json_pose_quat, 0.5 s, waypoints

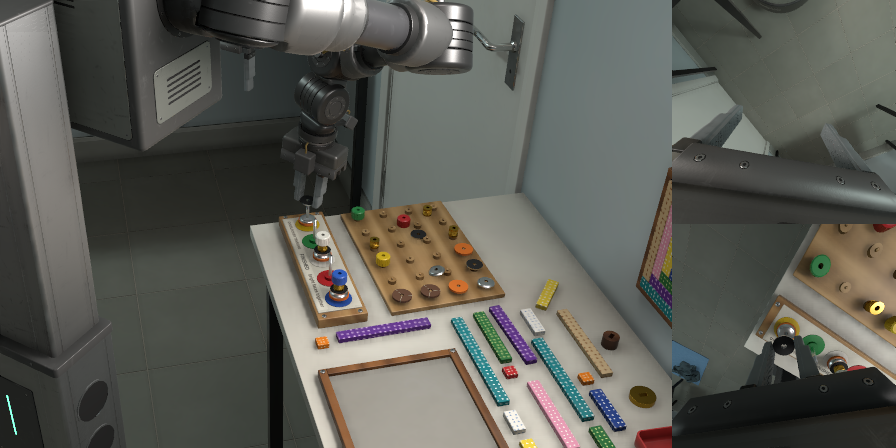R 445 -138 87, 0 10 -99, -1 -99 -10, 28. L 633 172 170, 0 0 -100, 0 100 0, 110. Camera -801 -832 1010, 73 37 -57, 48 -88 3
{"right": {"position": [0.445, -0.138, 0.087], "rotation": [0.052, -0.999, 0.005, 0.002], "gripper": 0.028}, "left": {"position": [0.633, 0.172, 0.170], "rotation": [0.000, 0.000, -1.000, 0.000], "gripper": 0.110}}

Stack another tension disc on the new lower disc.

{"right": {"position": [0.445, -0.139, 0.074], "rotation": [0.053, -0.999, 0.005, 0.001], "gripper": 0.000}, "left": {"rotation": [0.000, 0.001, -1.000, 0.000]}}
